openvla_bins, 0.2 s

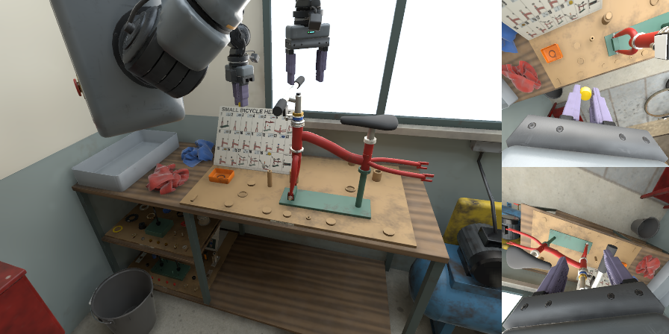R 140 -230 703, 6 86 51, -98 14 -13, 67. L -33 -226 949, 5 86 50, 66 35 -67, 21. Base. Camera 698, -6 -86 -50

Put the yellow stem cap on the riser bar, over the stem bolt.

126 138 99 128 127 127 189 145 100 111 128 128 127 1 128 128 128
